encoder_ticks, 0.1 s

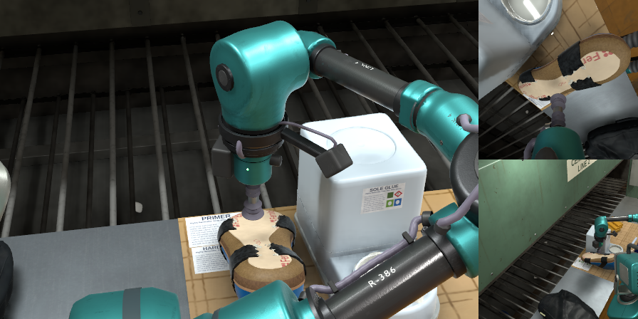R joints 26 116 14 113 -64 85 143, 354 -304 116, 3 0 -100, -90 43 -3, 40. Torso joints 316. Camera -242 -205 609, 81 -12 -57, -15 -99 -1
2348,3366,2213,3331,1319,3020,3669,40,316

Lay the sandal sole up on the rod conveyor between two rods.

2298,3387,2211,3312,1344,3023,3652,0,316
